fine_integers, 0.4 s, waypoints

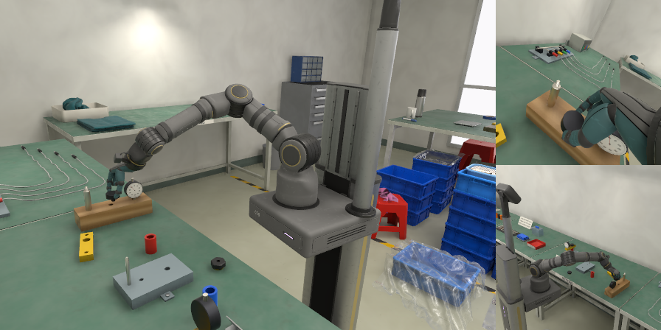R 560 -265 897, 34 7 -94, 21 -98 0, 21, tips 13 16 104, 12 62 105, 5 36 56. Base. Camera 744 762 1324, -52 -79 -32, -84 54 3
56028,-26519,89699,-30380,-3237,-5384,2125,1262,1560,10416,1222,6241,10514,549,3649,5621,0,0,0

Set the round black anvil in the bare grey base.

54597,-15053,90748,-29257,-7257,-5200,679,1299,2915,10134,1395,4862,10221,550,3755,5297,62,-38,6
